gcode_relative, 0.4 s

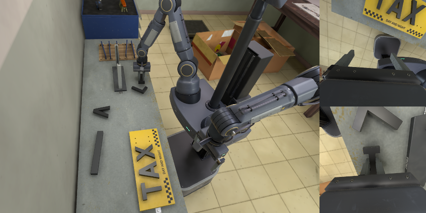R 240 -439 27, 0 0 -100, 94 -34 0, 17. L 295 287 241, 0 0 -100, 0 -100 0, 110. Base. Camera 680 485 919, -37 -54 -75, -88 46 11

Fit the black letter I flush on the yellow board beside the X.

T1 G91 G1 X17.1 Y40.5 Z52.2 A-0.1 B0.0 C-7.6 S0.0
T2 G91 G1 X-0.2 Y0.0 Z0.1
